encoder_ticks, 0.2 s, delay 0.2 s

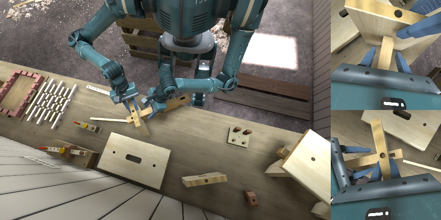R joints 47 54 -54 124 -121 80 26, 440 -173 177, 36 24 -90, 56 -83 0, 22. L joints 34 3 -54 103 -153 83 7, 426 -112 135, 33 -48 -81, -83 -56 -1, 56. Torso joints 434. Base. Camera 637 88 826, -31 -16 -94, -22 97 -9
2586,2657,1439,3458,667,2957,2343,22,2429,2082,1438,3221,308,2995,2128,56,434,0,0,2048

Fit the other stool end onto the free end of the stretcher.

2587,2655,1439,3452,675,2957,2340,1,2534,2107,1482,3259,424,3087,2141,56,433,0,0,2048
